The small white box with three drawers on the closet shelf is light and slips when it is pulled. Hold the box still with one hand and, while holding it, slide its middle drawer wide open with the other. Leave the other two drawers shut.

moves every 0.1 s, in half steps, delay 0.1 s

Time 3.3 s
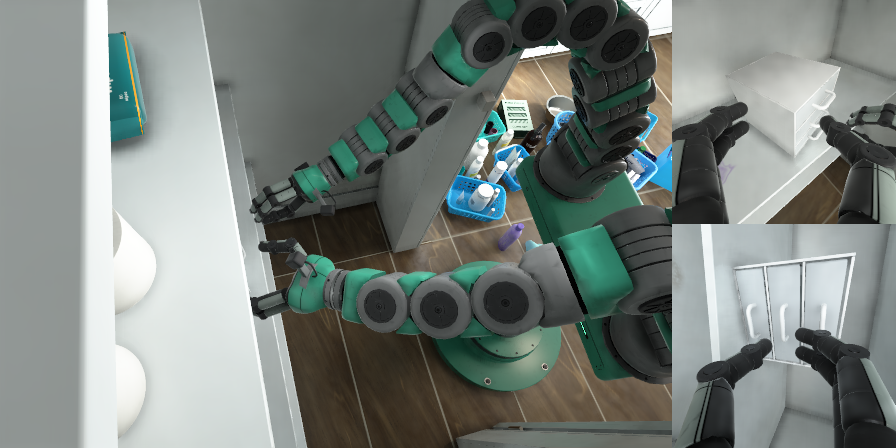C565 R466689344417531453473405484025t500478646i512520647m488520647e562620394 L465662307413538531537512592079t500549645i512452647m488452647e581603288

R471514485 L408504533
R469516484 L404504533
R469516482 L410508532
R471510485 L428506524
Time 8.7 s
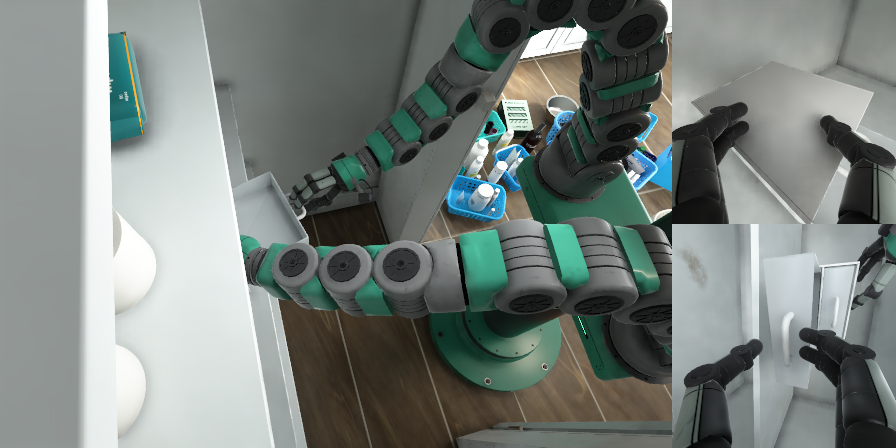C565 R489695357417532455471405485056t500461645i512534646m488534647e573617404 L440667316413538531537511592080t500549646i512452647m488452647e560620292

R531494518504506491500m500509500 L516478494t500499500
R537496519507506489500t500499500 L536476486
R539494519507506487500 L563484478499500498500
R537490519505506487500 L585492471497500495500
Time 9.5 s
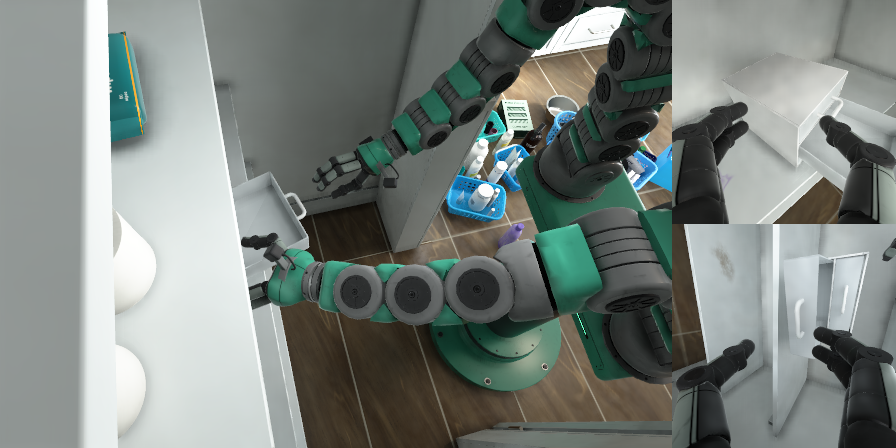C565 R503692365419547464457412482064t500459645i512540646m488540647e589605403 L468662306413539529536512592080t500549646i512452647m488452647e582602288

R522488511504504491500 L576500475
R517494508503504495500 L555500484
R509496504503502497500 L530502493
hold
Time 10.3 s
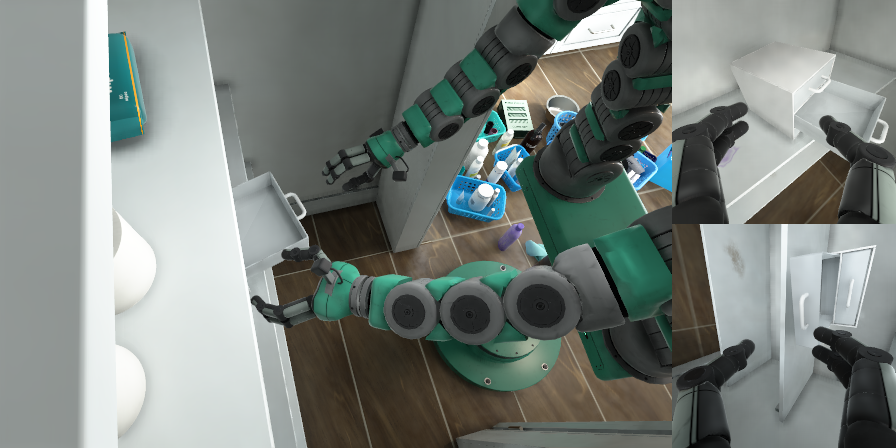C565 R507690367421552467452414480064t500459645i512540646m488540647e594601402 L480662302414542529537512592080t500549646i512452647m488452647e592597287

hold
hold
hold
hold
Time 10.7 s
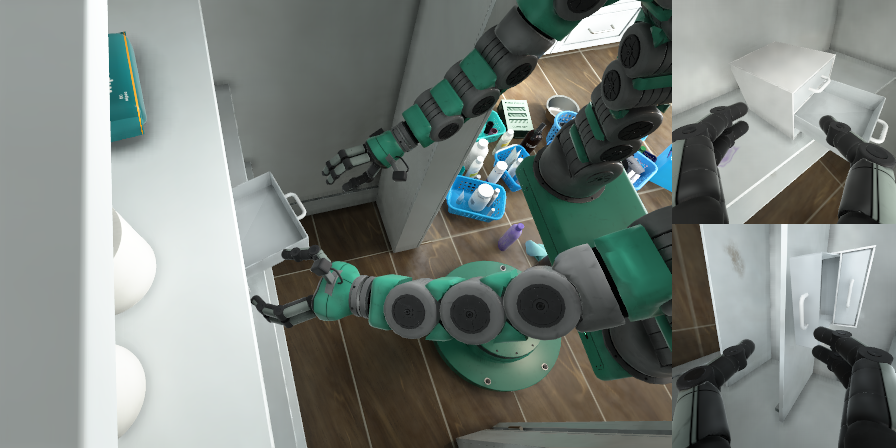C565 R507690367421552467452414480064t500459645i512540646m488540647e594601402 L480662302414542529537512592080t500549646i512452647m488452647e592597286

hold
hold
hold
hold
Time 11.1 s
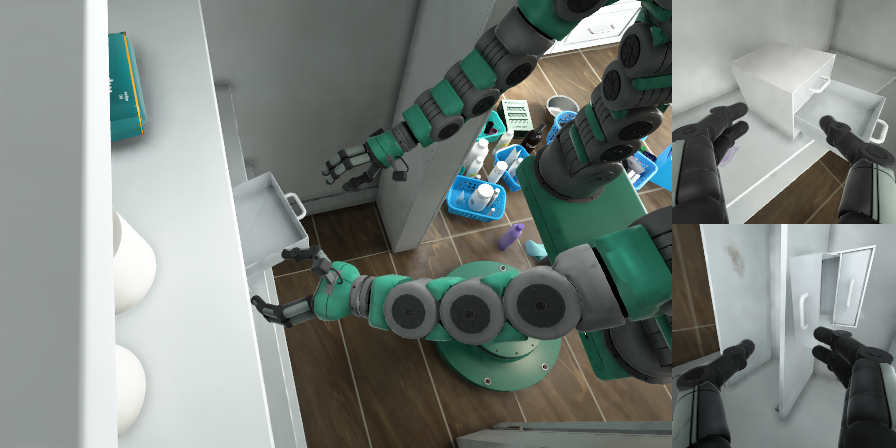C565 R507690367421552467452414480064t500459645i512540646m488540647e594601402 L480662302414542529537512592080t500549646i512452647m488452647e592597286

done
